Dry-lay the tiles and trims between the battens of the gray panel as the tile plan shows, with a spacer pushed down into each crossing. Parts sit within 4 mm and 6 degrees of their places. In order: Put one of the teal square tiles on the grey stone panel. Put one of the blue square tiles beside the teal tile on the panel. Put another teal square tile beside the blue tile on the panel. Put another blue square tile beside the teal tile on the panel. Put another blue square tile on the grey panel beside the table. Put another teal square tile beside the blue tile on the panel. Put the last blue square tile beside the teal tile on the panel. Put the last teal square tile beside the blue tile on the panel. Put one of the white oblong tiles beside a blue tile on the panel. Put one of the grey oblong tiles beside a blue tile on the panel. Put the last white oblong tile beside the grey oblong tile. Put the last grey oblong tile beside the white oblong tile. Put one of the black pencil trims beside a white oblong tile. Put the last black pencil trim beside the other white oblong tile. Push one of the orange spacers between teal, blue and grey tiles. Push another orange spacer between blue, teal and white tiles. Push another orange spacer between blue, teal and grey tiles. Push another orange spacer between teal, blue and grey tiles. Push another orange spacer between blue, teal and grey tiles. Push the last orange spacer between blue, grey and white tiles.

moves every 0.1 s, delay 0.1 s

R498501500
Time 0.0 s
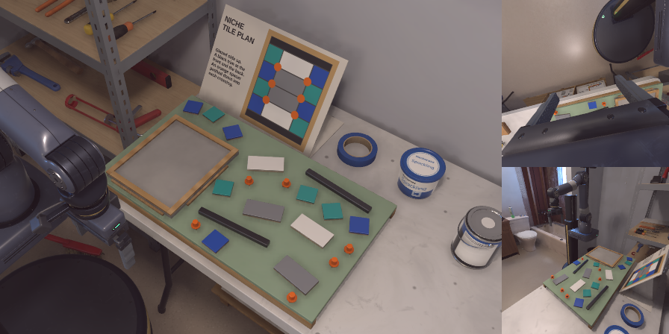C550 R434721380500600500420500560110e368634428

B499497501
B497488501
B495477501
B494466500
B493458499
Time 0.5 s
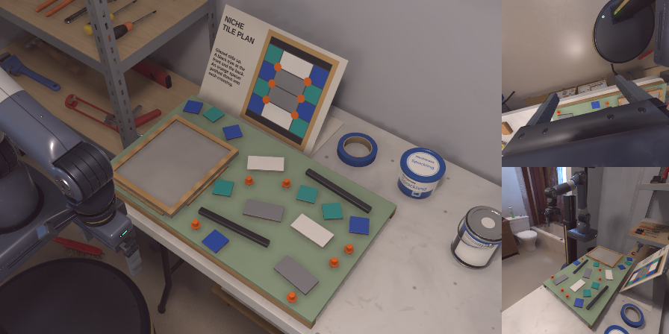C550 R438721375500600500420500560110e372634425

B492451498
B492444499
B491437500
B490436500
B490436500
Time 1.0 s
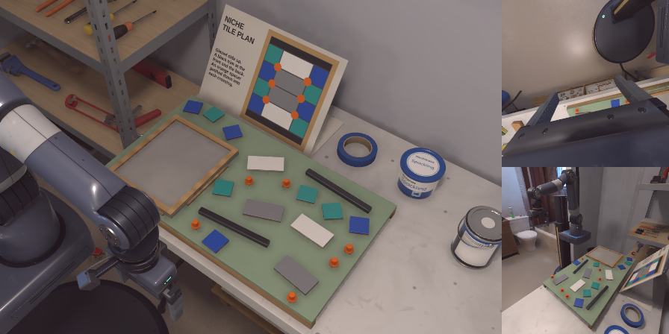C550 R460721353500600500420500560110e394634403

B490437500
B490441500
B491447500
R499499501 B492455500
B494463500
